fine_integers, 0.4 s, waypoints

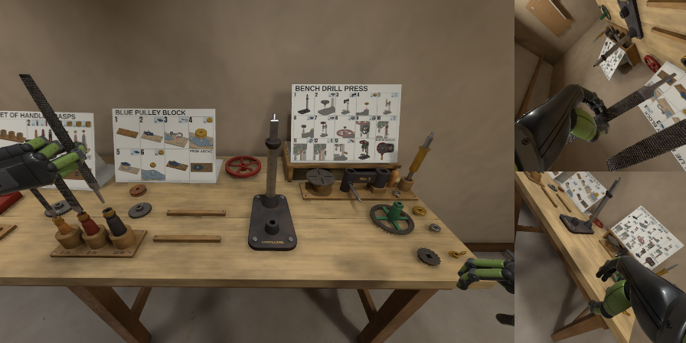R 270 -419 117, 22 12 -97, 84 48 25, 48, tips 15 16 124, 24 78 125, 6 79 125, -10 41 65, -21 39 60. L 476 378 319, 100 -3 2, 3 100 0, 21, tips 15 -28 124, 23 -64 126, 6 -64 125, -10 -43 56, -22 -41 51. Base. Camera 108 -1 516, 82 -1 -57, -2 -100 0
26954,-41933,11707,15007,25941,3287,4770,1520,1581,12423,2361,7843,12526,616,7861,12544,-975,4075,6540,-2146,3920,5978,47605,37806,31905,228,15541,-169,2074,1465,-2822,12401,2322,-6381,12563,582,-6412,12515,-1005,-4313,5572,-2178,-4144,5131,0,0,0

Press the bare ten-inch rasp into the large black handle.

26954,-41930,11703,14946,25904,3231,4791,1531,1561,12423,2359,7847,12524,613,7865,12540,-976,4080,6517,-2080,3901,5929,47605,37806,30305,46,15775,-219,631,1532,-4720,11806,2186,-5344,12257,603,-5579,12123,-1028,-4261,5592,-2107,-4059,5218,-13,-35,-2
